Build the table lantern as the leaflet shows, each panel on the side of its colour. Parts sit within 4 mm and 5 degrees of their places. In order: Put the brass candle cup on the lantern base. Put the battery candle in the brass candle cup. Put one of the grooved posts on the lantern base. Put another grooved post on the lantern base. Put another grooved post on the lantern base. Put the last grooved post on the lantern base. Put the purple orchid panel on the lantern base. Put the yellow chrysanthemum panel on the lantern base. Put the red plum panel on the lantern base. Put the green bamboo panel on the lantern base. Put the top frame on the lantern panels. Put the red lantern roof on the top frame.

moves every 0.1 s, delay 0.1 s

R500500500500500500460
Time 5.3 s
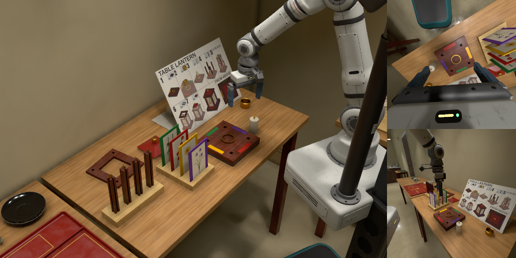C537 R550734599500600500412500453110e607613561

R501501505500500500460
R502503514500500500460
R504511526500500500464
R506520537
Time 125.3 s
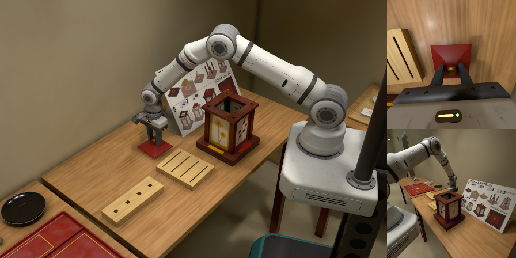C537 R464788605500600500423500563031e527665584

hold
hold
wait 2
R501489500
R502477500
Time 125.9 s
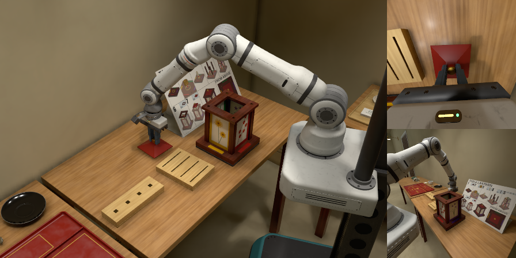C537 R463788605500600500423500563021e527665584

R507462503
R513452505
R520446508500499500500
R526444510
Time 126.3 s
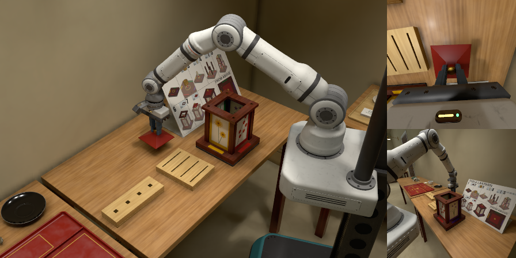C537 R466774607500600500423500563021e533654583

R529445512
R532446513500499500500
R534448512
R538450511500499499500
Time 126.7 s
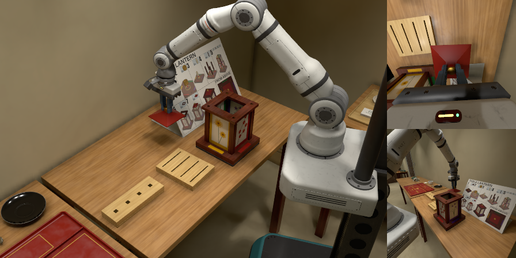C537 R478750611499600500422500562021e548636582

R544456509500499499500
R550464506500498500500
R556475501
R560486496500499499500
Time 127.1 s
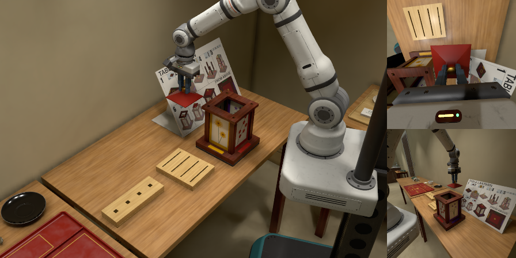C537 R497732615499600500421499561021e566622579

R562495493500499499500
R562501492
R557506491500499499500
R548509491
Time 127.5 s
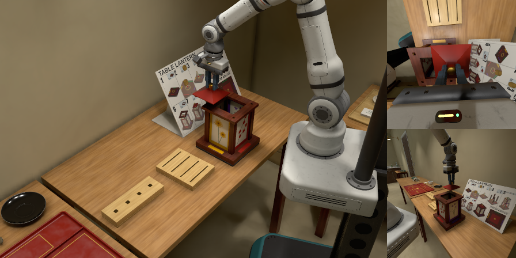C537 R523729613499600500420499560021e585612573

R532512494
R517512497
R507508499
hold
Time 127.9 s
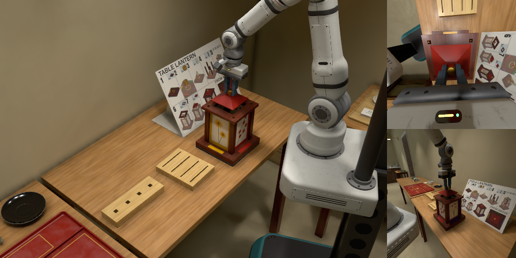C537 R538733610500600500419500559021e592610570

hold
hold
hold
R500502500
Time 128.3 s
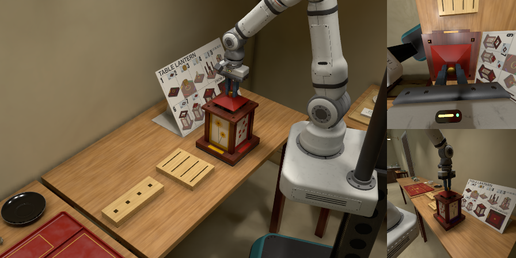C537 R539734610500600500419500559021e592610571

R500504500
R500505501
R500505501
R500505500
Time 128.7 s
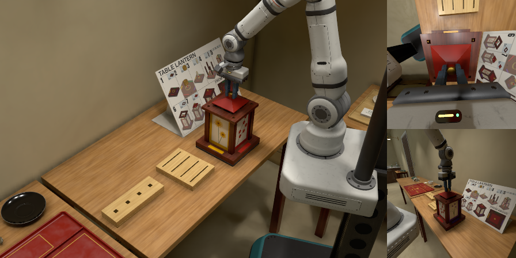C537 R539736610500600500419500559021e591611571

R500505500
R500505500
R500505500
R500504500
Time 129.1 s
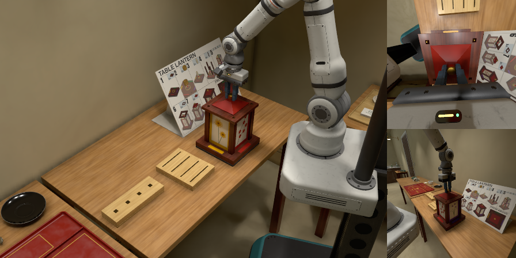C537 R539739610500600500419500559021e589611573

hold
hold
R500499500
hold
hold
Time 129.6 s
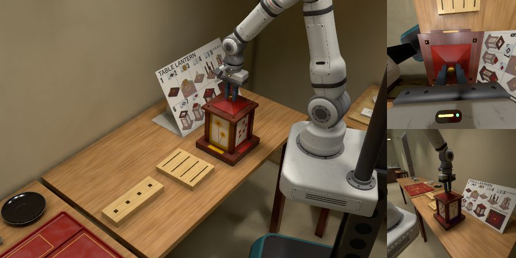C537 R539739610500600500419500559021e588611573

hold
R500500500500500500513
hold
hold
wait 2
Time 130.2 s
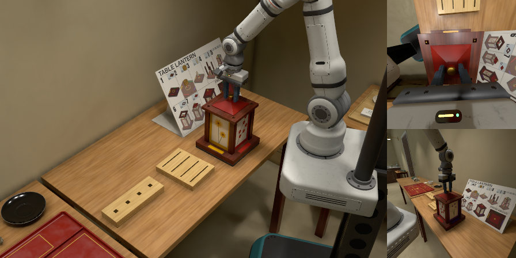C537 R539739610500600500419500559034e588611573

hold
R500492500
R500482500
R501470499
R502461498
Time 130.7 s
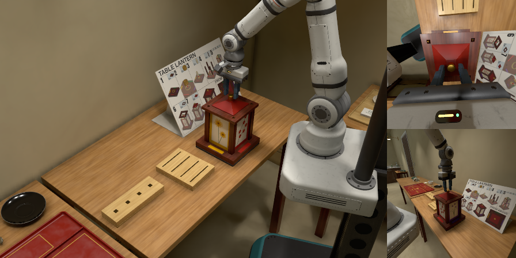C537 R539734610500600500419500559034e591610571

R503457498
R504460498
R503472498
R501486499
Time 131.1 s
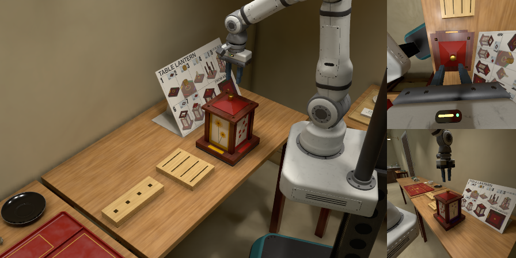C537 R540716610500600500419500559034e601608563

R500495499
hold
hold
hold
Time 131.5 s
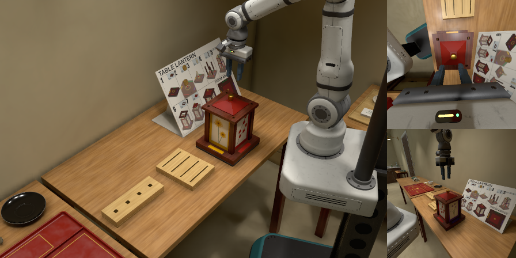C537 R540714609500600500419500559034e604607562

hold
hold
hold
hold
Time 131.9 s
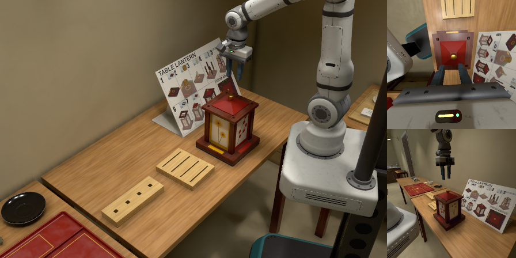C537 R540714609500600500419500559034e603607562

hold
hold
hold
hold
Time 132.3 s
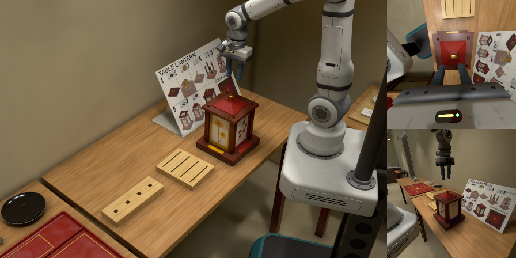C537 R540714609500600500419500559034e603607562

done
